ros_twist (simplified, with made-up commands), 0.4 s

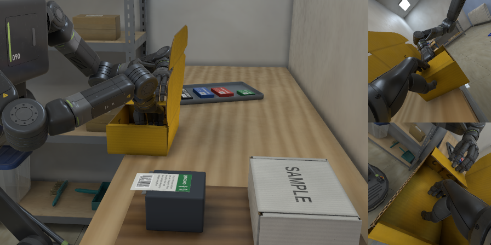R 447 13 837, 1 0 -100, -17 99 0, 54, tips 15 14 124, 21 82 125, 4 84 125, -13 86 121, -27 88 109. L 426 180 895, 10 -52 -85, -16 83 -53, 51, tips 21 -35 124, 21 -100 126, 4 -103 126, -13 -103 122, -27 -99 105. Base. Camera 890 -1153 1302, -25 91 -32, 96 27 1

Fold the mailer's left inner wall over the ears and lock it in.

right_twist: {linear: {x: 0.000, y: 0.000, z: 0.000}, angular: {x: 0.00, y: 0.00, z: 0.00}}
right_gripper: {position: 0.061}
right_thumb: {thumb_x: 0.000, thumb_y: 0.000, thumb_z: 0.000}
right_index: {index_x: 0.000, index_y: 0.000, index_z: 0.000}
right_middle: {middle_x: 0.000, middle_y: 0.000, middle_z: 0.000}
right_ring: {ring_x: 0.000, ring_y: 0.000, ring_z: 0.000}
right_little: {little_x: 0.000, little_y: 0.000, little_z: 0.000}
left_twist: {linear: {x: 0.014, y: -0.009, z: -0.032}, angular: {x: 1.05, y: -0.20, z: 0.04}}
left_gripper: {position: 0.052}
left_thumb: {thumb_x: 0.000, thumb_y: 0.000, thumb_z: 0.000}
left_index: {index_x: -0.001, index_y: -0.003, index_z: -0.001}
left_middle: {middle_x: 0.002, middle_y: 0.000, middle_z: -0.003}
left_ring: {ring_x: 0.000, ring_y: 0.000, ring_z: 0.000}
left_little: {little_x: 0.000, little_y: 0.000, little_z: 0.000}
cmd_vel: {linear: {x: 0.000, y: 0.000}, angular: {z: 0.000}}
